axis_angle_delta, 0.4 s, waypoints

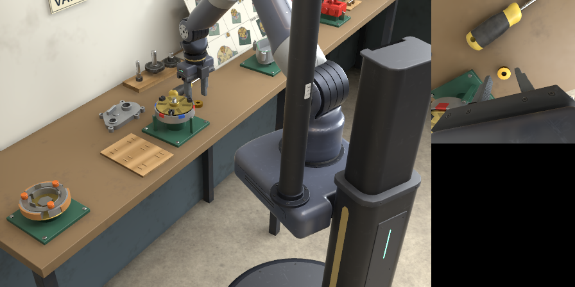R 521 88 37, 0 0 -100, 23 -97 0, 52. Base. Camera -786 745 894, 71 -39 -58, -49 -87 -1

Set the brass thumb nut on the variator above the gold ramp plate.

position: -0.2 -0.1 -0.6; rotation: 0.25 -0.21 0.94 1.2; gripper: 4.3
